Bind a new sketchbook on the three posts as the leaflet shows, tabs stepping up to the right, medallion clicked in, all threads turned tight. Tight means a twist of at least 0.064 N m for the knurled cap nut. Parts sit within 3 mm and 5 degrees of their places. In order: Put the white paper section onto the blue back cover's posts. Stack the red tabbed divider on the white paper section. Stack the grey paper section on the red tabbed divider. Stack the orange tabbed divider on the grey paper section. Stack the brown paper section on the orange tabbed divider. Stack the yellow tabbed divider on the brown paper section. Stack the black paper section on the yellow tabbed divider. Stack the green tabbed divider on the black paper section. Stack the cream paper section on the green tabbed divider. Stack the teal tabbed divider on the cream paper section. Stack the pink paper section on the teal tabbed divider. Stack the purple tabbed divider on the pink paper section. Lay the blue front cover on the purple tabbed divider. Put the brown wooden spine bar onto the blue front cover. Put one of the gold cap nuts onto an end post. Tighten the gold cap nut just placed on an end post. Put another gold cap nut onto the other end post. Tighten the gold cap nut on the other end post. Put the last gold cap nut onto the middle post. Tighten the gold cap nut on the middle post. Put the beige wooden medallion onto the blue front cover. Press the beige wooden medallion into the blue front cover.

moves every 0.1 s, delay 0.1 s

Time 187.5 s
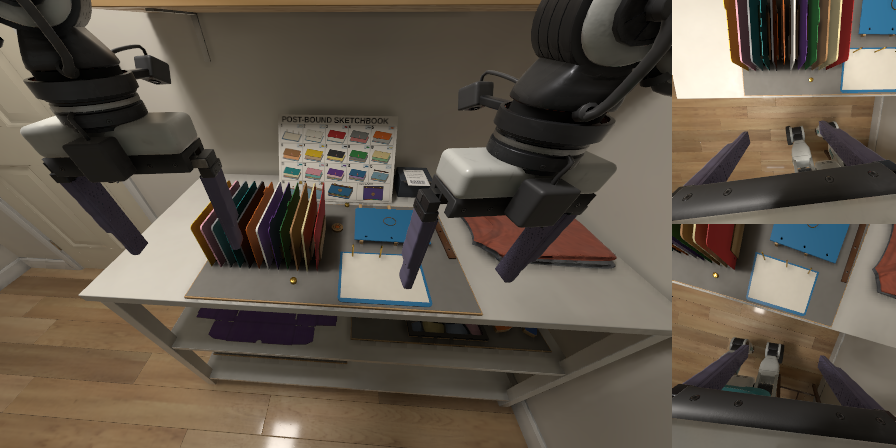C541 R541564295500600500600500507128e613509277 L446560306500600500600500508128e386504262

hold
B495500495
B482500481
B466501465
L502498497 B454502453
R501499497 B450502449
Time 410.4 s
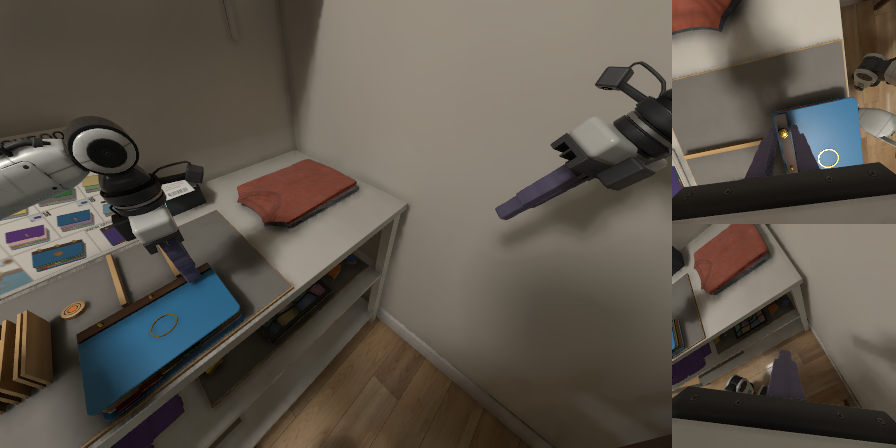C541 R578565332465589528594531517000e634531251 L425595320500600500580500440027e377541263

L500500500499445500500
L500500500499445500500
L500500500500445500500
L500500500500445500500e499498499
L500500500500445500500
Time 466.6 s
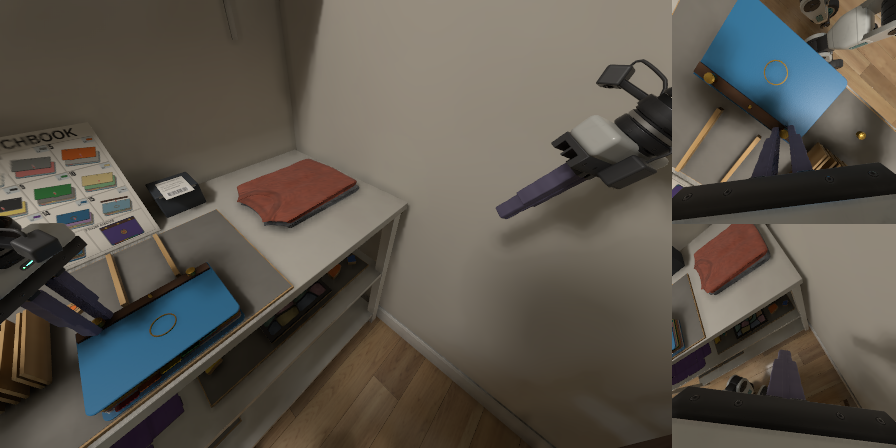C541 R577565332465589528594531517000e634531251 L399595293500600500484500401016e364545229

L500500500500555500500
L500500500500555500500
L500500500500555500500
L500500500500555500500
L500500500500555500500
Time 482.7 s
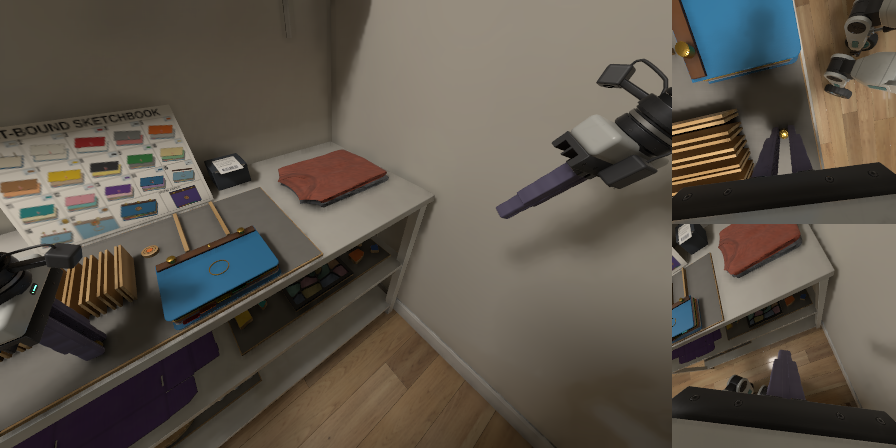C541 R577565332465589528594531517000e634531251 L395603287500600500554500416016e363540219

L502469499499499499500
L513465496499496493500
L525464492499492487500
L535464489499489485500
L541464489498489484500
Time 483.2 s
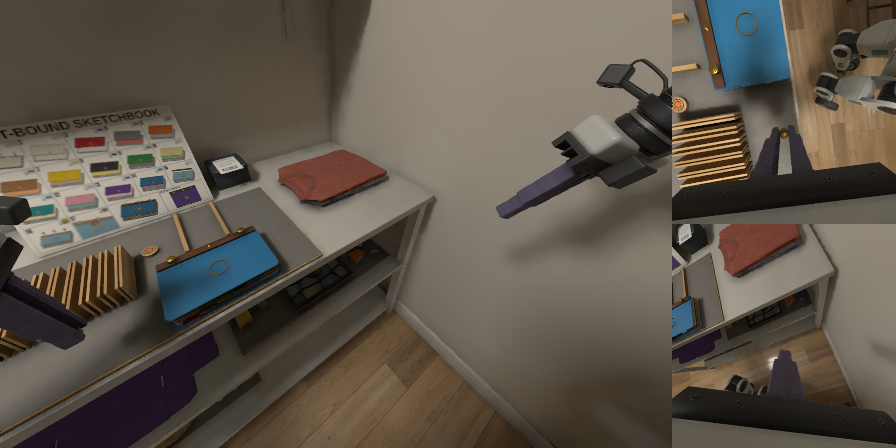C541 R577565332465589528594531517000e634531251 L405584284515599501562491422016e363538219

L545466490498489484500
L547468491497488485500
L548469494496487486500
L549470498495486487500
L549471502495485488500
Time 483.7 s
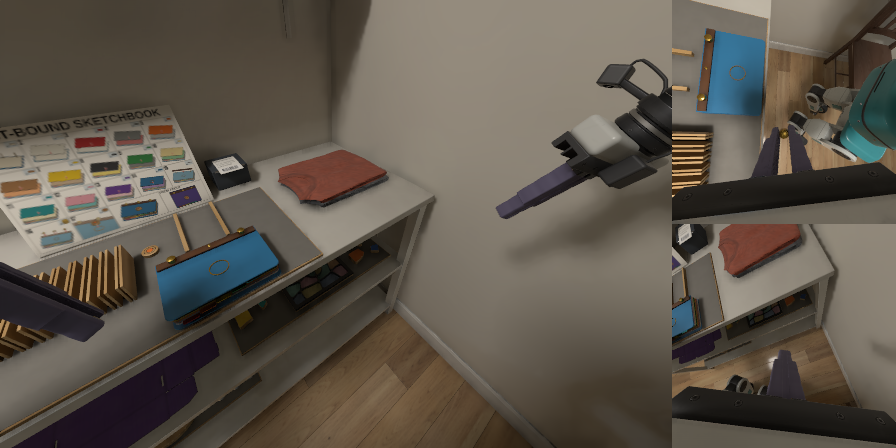C541 R577565332465589528594531517000e634531251 L430566280539592502574470440016e364546230

L549472506494485490500
L549476512493484492500
L547479519492483495500e521494553
L543484528492483497500e522485547
L539490535493483499500e525483543
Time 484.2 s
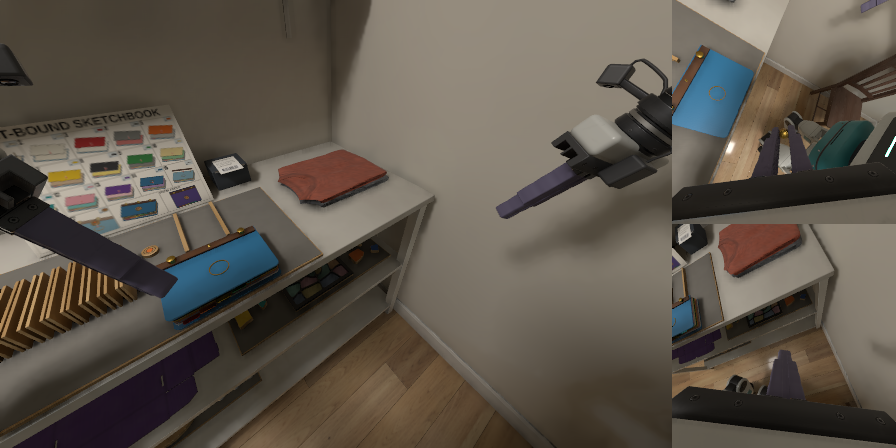C541 R577565332465589528594531517000e634531251 L455554289548588504584455469016e375545259

L532498541494482501500
L524505546494482502500
L513513550494482503500
L503519552495482505500
L492523550496482506500e509491509
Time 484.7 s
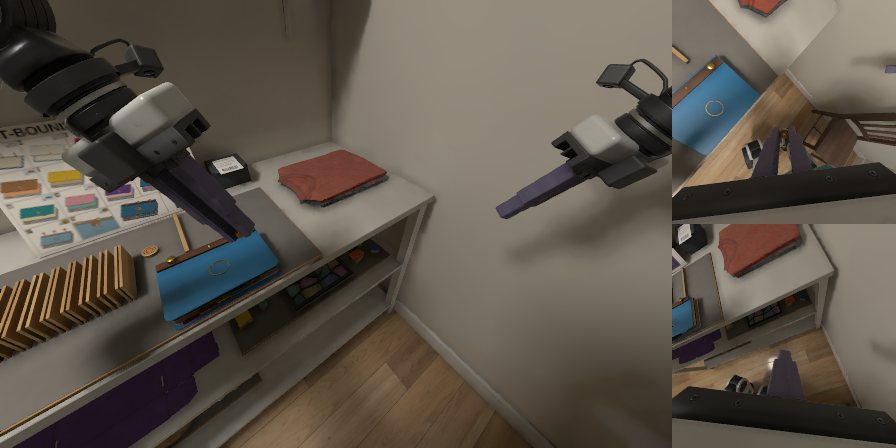C541 R577565332465589528594531517000e634531251 L466558313541591507591459504016e389541276

L483527546497482507500e503492503
L472528542497482507500e500499500
L465529537497482507500
L459529530497483508500
L454528524497483510500
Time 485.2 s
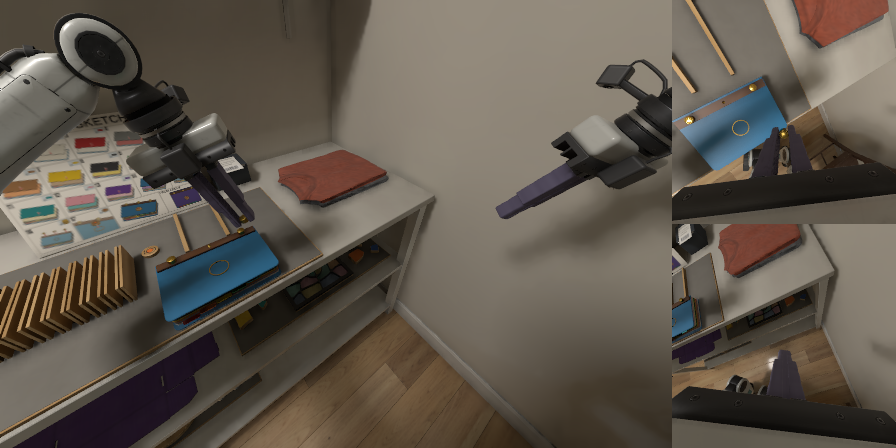C541 R577565332465589528594531517000e634531251 L452572334525596510589473536016e390540277

L450524517496484511500
L449520511494486511500
L454514504492487512500e498489500
Re500500499 L463508499491489512500e501480501
L478507498495494507500e500486500
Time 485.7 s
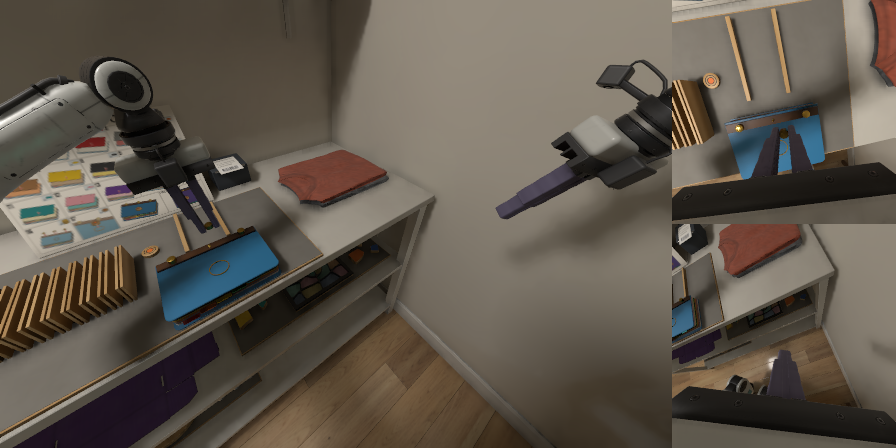C541 R577565332465589528594531517000e635531251 L428581339502600501580497560016e389536277

L492510499e499496500
L499509500500500501500e499500499
L501506500
L501503500
L500502500
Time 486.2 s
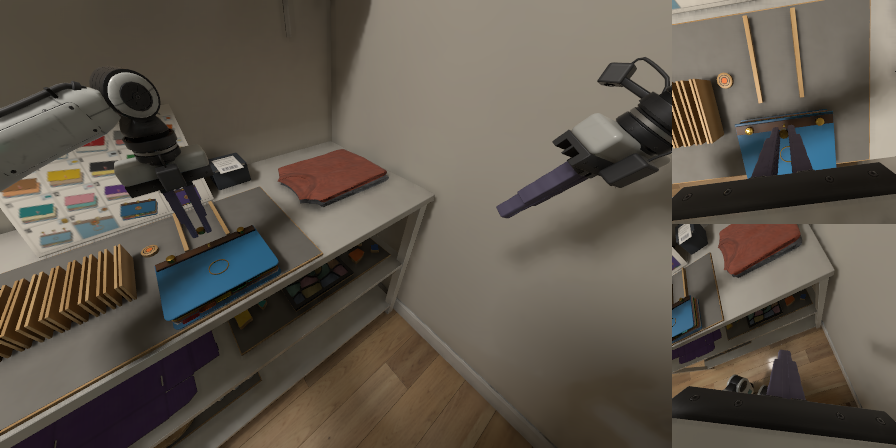C541 R577564332465589528594531517000e634530251 L426585339500600500579500561016e388535276

hold
hold
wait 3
L501510500
L501520499499501499500
L500520499
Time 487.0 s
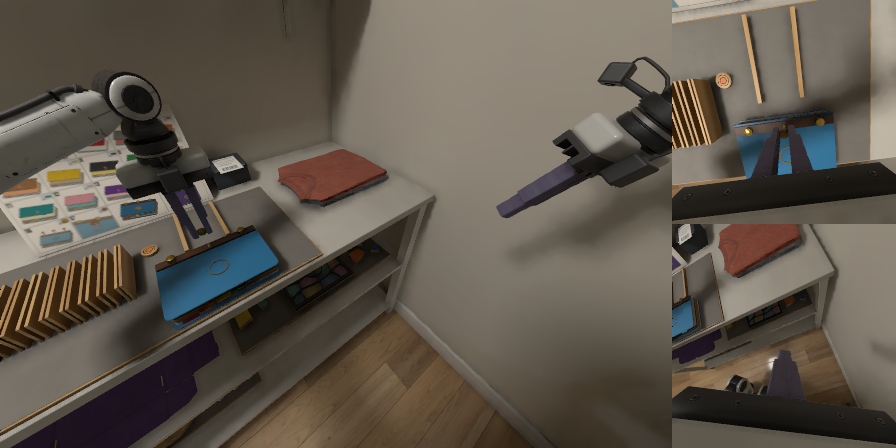C541 R577564332465589528594531517000e634530251 L426588339500600500579500561016e388537276

L500513500500500500500
L500507500
L500505500
L500504500
L500503500
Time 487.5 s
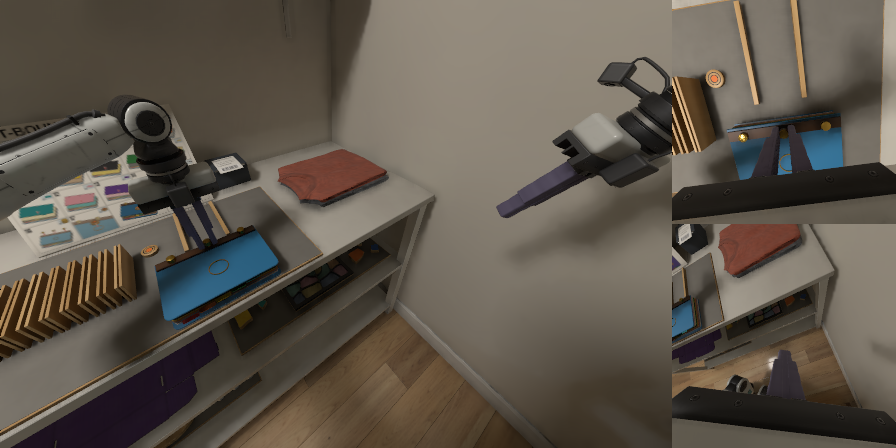C541 R577564332465589528594531517000e634530251 L426594339500600500580500561016e388539276

hold
hold
L500501500500521500500
L500501500500542500500
L500501500500550500500e499497499
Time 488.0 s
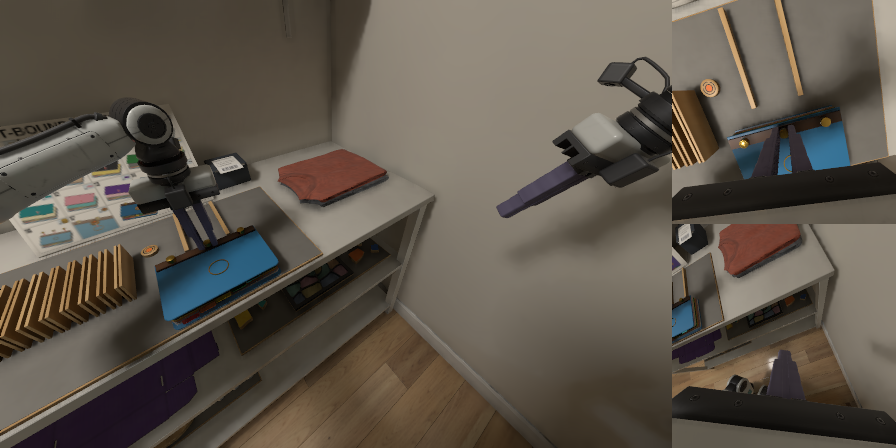C541 R577564332465589528594531517000e634531251 L426594339500600500594500533016e388539276

L500501500500550499500
L500501500500550499500
L500501500500550500500
L500501500501550500500
L500501500501550500500e499497500
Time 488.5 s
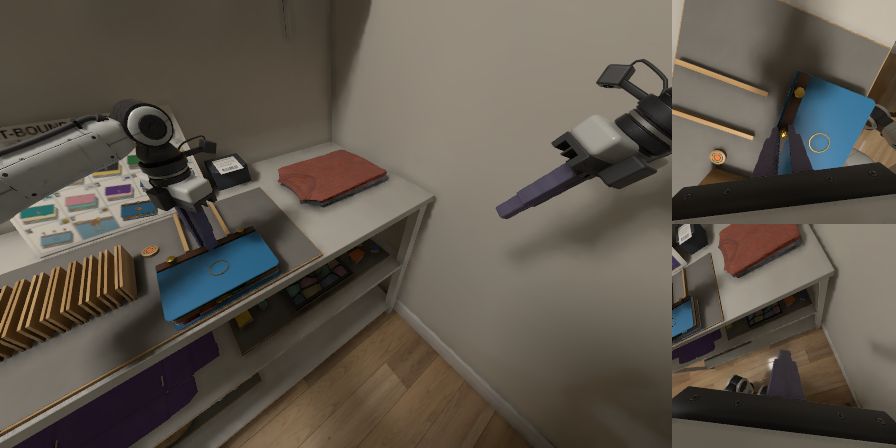C541 R577565332465589528594531517000e634531251 L426595339500600500582500443016e388539275

L500501500500550500500
L500501500500550500500
L500501501500550500500
L500501501500550500500
L500501501500550500500e499498499
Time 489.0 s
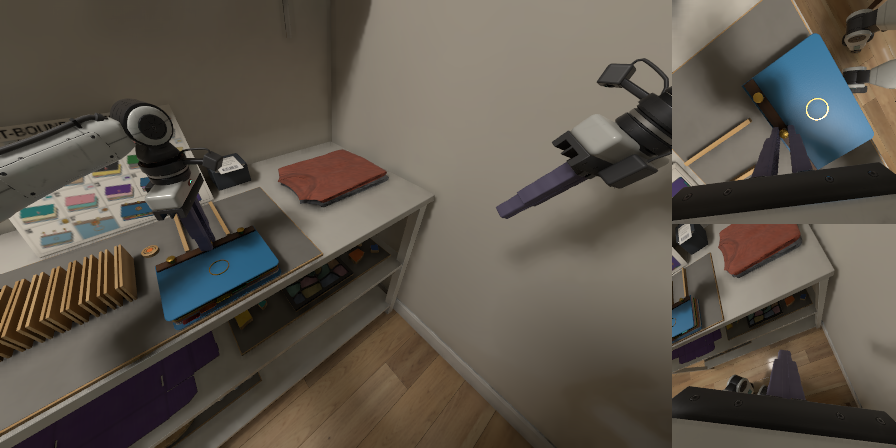C541 R577565332465589528594531517000e634531251 L426594339500600499501499400016e388539276

L500500501500551500500
L500501501501550500500
L500501501501550499500
L500501501500550500500
L500500501500550500500e500498500
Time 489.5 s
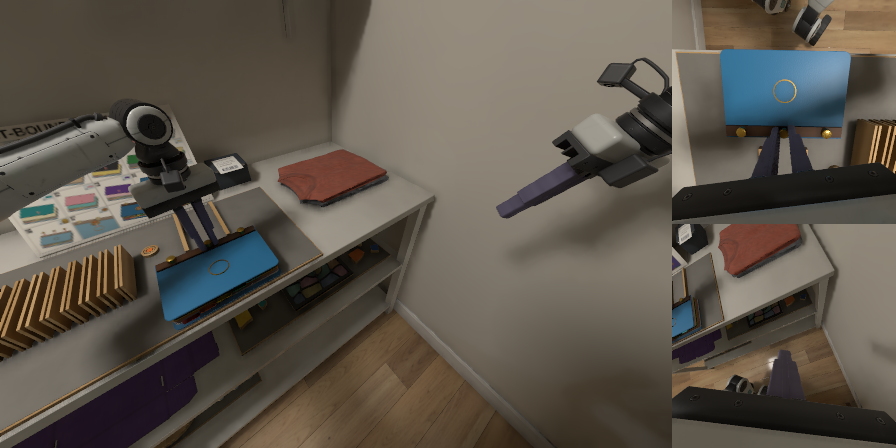C541 R577564332465589528594531517000e634531251 L426594339500600499419500441016e388539276

L500500501501550500500
L500501501501550500500
L500500501500550500500
L500500501500547500500e500497501
L500500501500529499500
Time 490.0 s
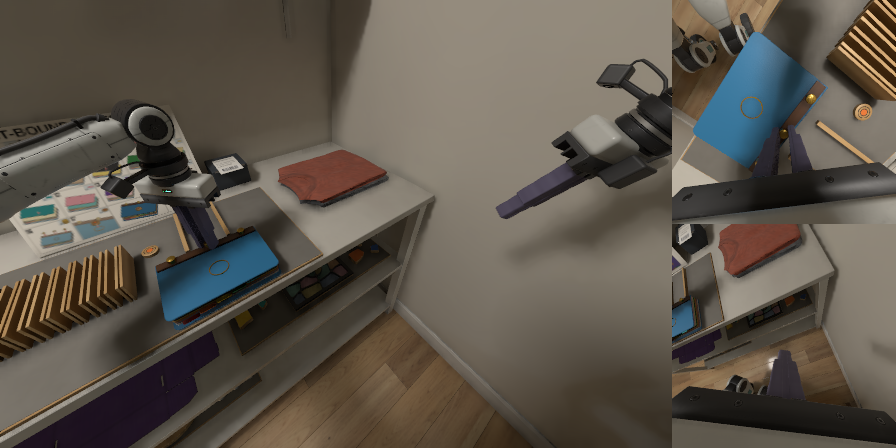C541 R577565332465589528594531517000e634531251 L426595339500600499404500530016e388538276

L500500501500510499500
hold
hold
L500500501501500500511
hold
L500500501500499500500
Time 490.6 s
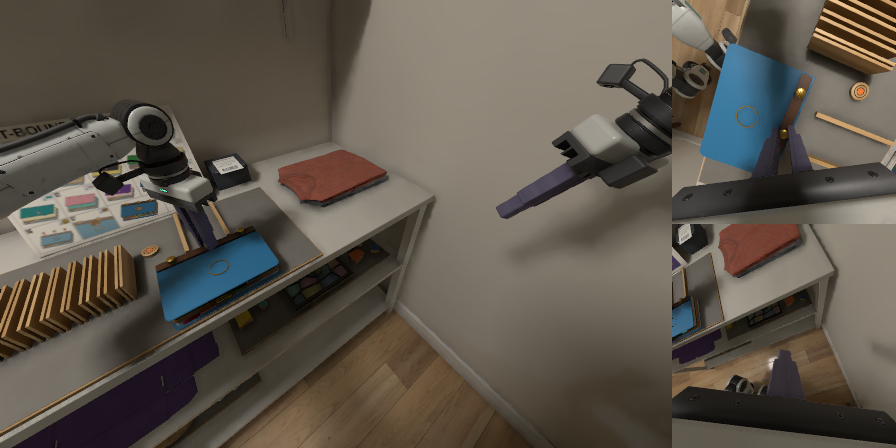C541 R577565332465589528594531517000e634531251 L426595339500600500408500539016e388538275

hold
L500500499500496500500
L500500499500477500500
L500500499500456500500
L500500499500446500500
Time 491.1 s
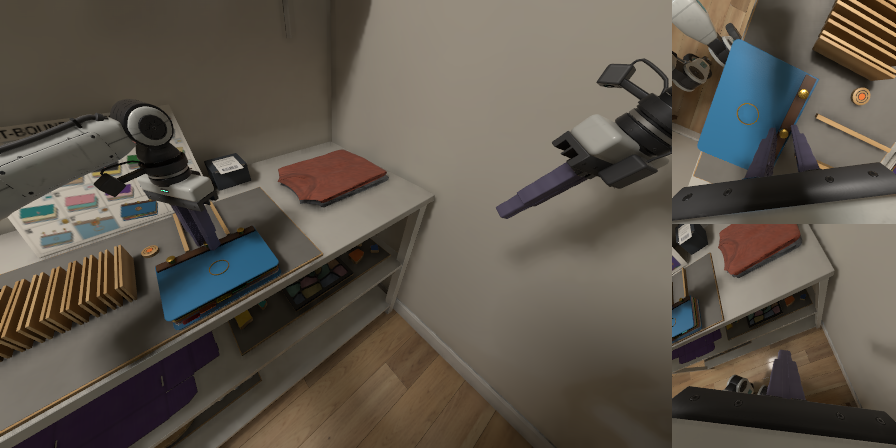C541 R577565332465589528594531517000e634531251 L426595339500600500401500515027e388538275

L500500499500445500500e499498500
L500500500500445500500
L500499500500445500500
L500500500499445500500
L499501500499445500500e500499500
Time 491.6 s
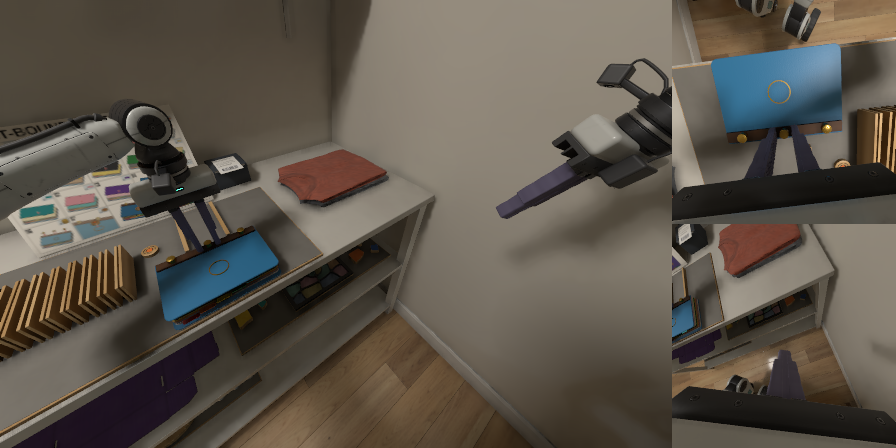C541 R577565332465589528594531517000e634531251 L426594339500600500437500422027e388539275

L500501500500445500500
L500499500500445500500
L500500500500445500500
L500500500500445500500e500498501
L500500500499445500500
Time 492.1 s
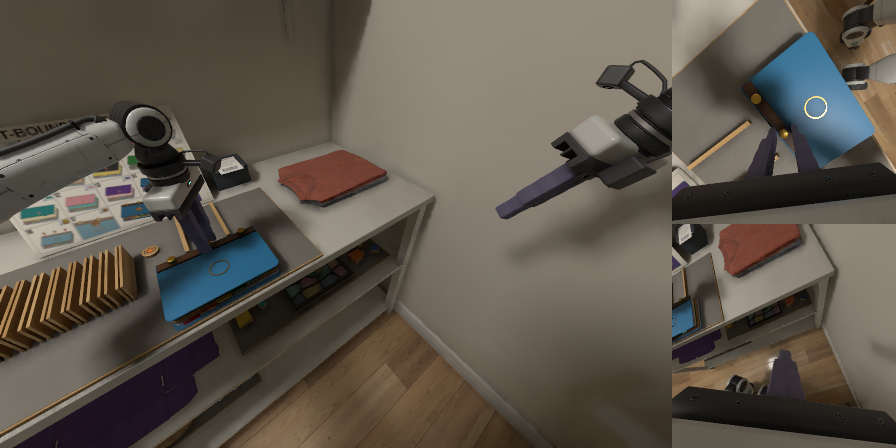C541 R577565332465589528594531517000e634531251 L426595339500600500535500406027e387539275

L500499500499444500500
L500500500500445500500
L500501500500445500500
L500500500499445500500e500498500
L500500500499445500500
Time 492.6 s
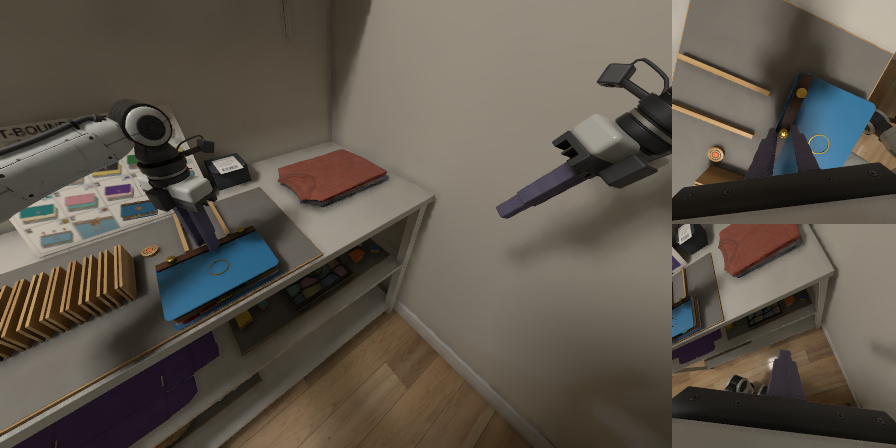C541 R577565332465589528594531517000e634531251 L426595339500600500599500484027e387539275

L500499500500445500500
L500500500500445500500
L500500500500445500500
L500500500500445500500e499499499
L500501499500445500500
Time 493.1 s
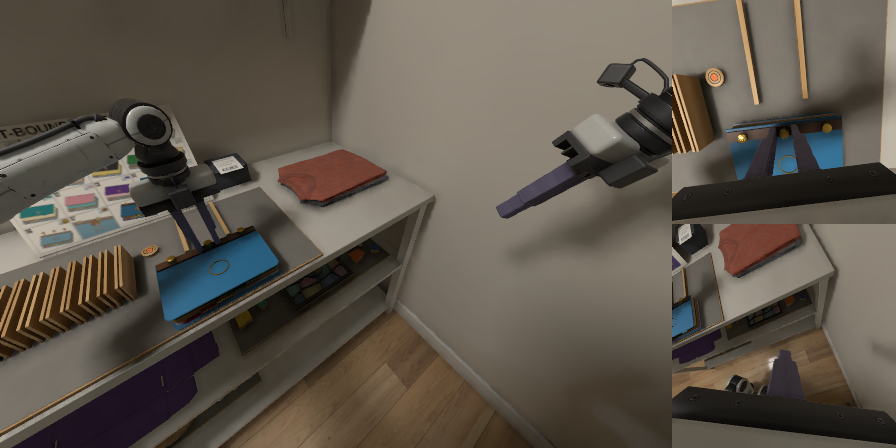C541 R577565332465589528594531517000e634531251 L426594339500600500564500577027e388539275

L500500500500445500500
L500500500499445500500
L500500500499445500500e501499501
L500500500500445500500
L500500500501448500500
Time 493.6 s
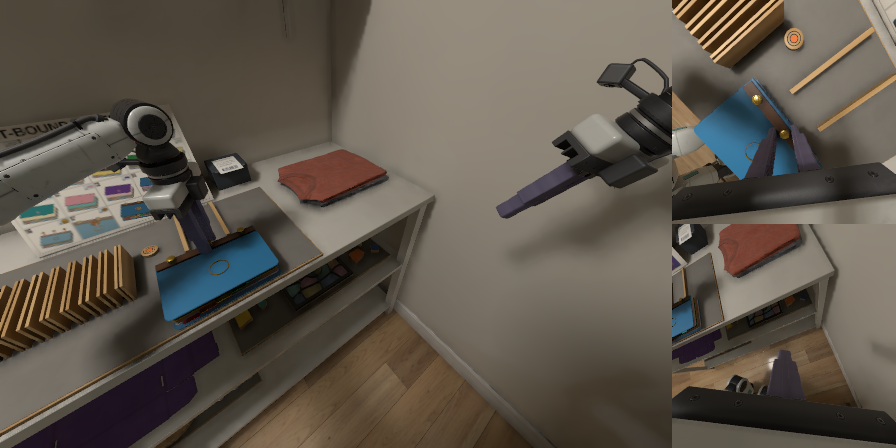C541 R577565332465589528594531517000e634531251 L426594339500600499465501594027e388540276

L500500500500468500500
L500500500500489500500
hold
hold
L500500500500500500473
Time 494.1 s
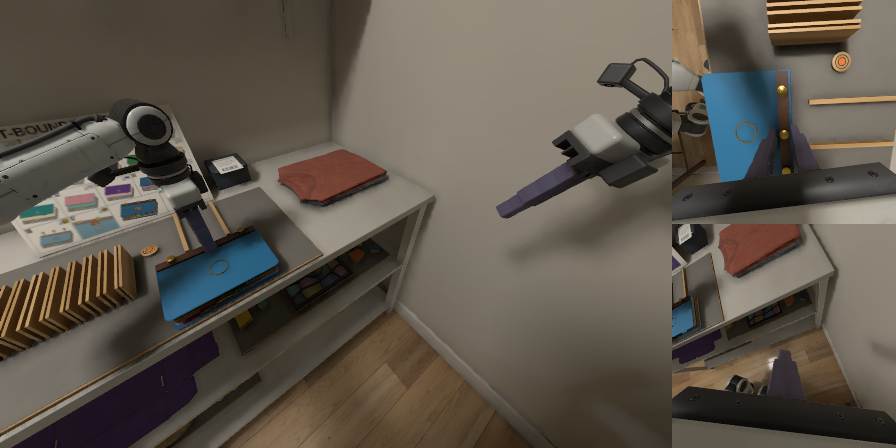C541 R577564332465589528594531517000e634531251 L426594339500600500432500573027e388540275

hold
hold
hold
hold
hold
L500500500500504500500
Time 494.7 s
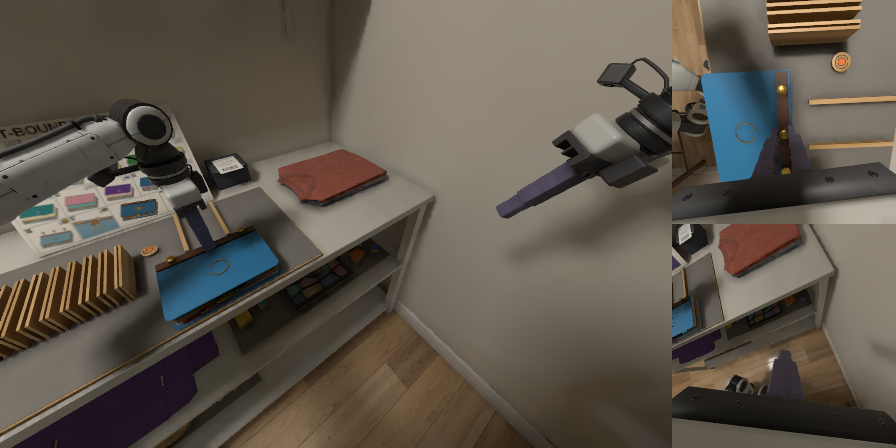C541 R577565332465589528594531517000e634531251 L426594339500600500432500573016e388540275

L500500500500524500500
L500500500500544500500e499497499
L500500500500553500500
L501500500500555500500
L501500500500555500500
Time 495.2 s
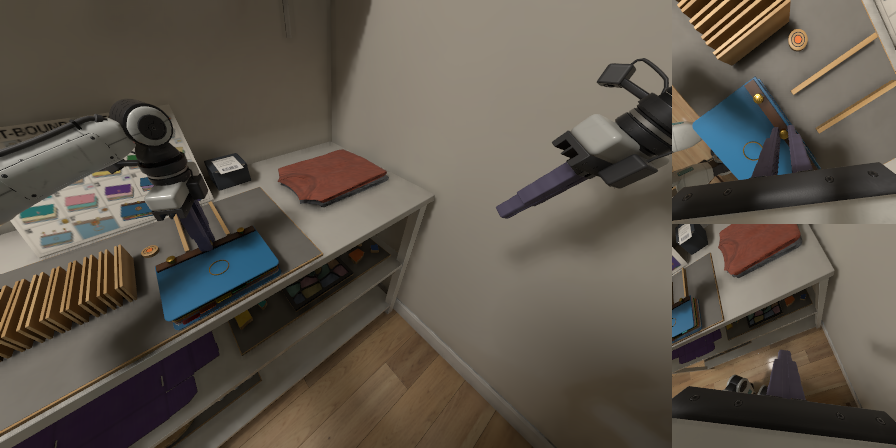C541 R577565332465589528594531517000e634531251 L426595339500600500501500600016e388540275

L501500499500555499500e498498498
L501500499500555499500
L500500499500555500500
L500500499500555500500
L500500499500555500500e499498499
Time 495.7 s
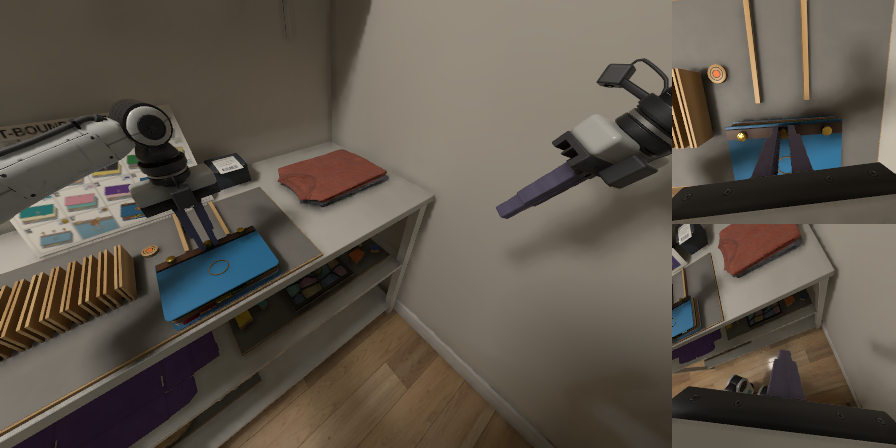C541 R577565332465589528594531517000e634531251 L426595339500600500587500550016e388540275

L500500499500556500500
L500500499500556500500
L500500499500555500500
L500500499500555500500e498497498
L499500499500555500500
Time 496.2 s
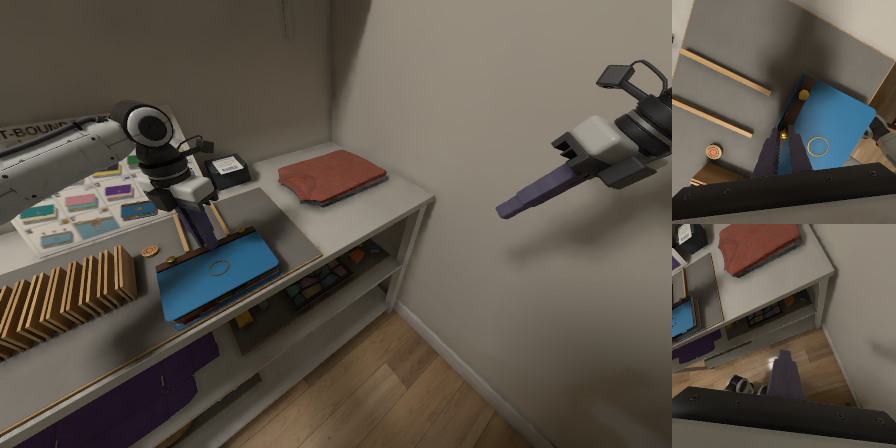C541 R577565332465589528594531517000e634531251 L426595339500600500586500449016e388539275

L499500499500555500500
L499500499500555500500
L499500499500555500500
L499500499500555500500e499496500
L499500499500555500500
